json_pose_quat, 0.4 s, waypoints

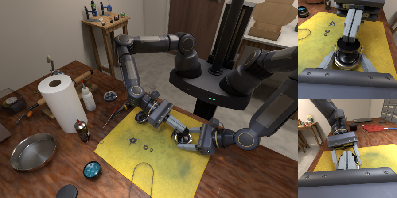R 529 35 82, -1 97 -25, 100 0 -2, 2. L 526 52 22, 18 -85 -50, -98 -19 -2, 69. Base. Camera 912 147 594, -60 -41 -69, -56 83 0
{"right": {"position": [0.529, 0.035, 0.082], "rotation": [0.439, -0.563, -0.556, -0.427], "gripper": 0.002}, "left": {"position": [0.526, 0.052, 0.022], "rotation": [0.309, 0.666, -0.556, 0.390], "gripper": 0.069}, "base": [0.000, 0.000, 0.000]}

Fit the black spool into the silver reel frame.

{"right": {"rotation": [0.436, -0.560, -0.557, -0.430], "gripper": 0.017}, "left": {"position": [0.527, 0.052, 0.021], "rotation": [0.310, 0.665, -0.557, 0.389], "gripper": 0.059}}
